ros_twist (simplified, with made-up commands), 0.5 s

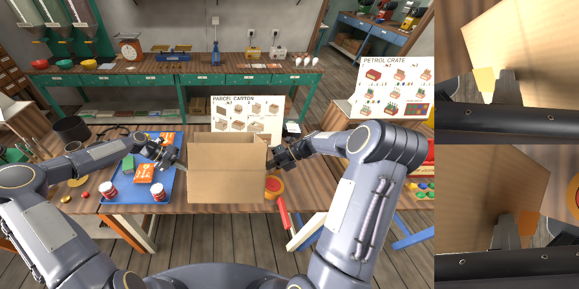R 504 -189 1000, -7 78 -63, -7 -63 -77, 0. L 506 126 999, -6 -78 -62, 8 -63 77, 0. Base. Head 0 45. Camera 55 0 1593, 71 0 -71, 0 -100 0

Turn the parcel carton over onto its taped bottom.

right_twist: {linear: {x: 0.017, y: 0.002, z: -0.086}, angular: {x: -0.17, y: -0.86, z: -0.03}}
right_gripper: {position: 0.000}
left_twist: {linear: {x: 0.018, y: -0.001, z: -0.086}, angular: {x: 0.17, y: -0.85, z: 0.01}}
left_gripper: {position: 0.000}
cmd_vel: {linear: {x: 0.000, y: 0.000}, angular: {z: 0.000}}
head: {pan: 0.00, tilt: 0.00}
